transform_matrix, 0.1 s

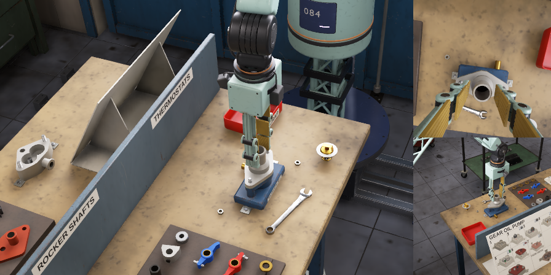R 875 113 132, 0 -1 -100, -100 0 0, 54. Camera 1946 618 1296, -63 -38 -68, -44 89 -9
matrix: -0.001 -1.000 0.001 0.875 -1.000 0.001 -0.005 0.113 0.005 -0.001 -1.000 0.132; gripper: 0.054

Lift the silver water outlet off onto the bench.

matrix: -0.002 -1.000 0.000 0.875 -1.000 0.002 -0.002 0.112 0.002 0.000 -1.000 0.128; gripper: 0.025
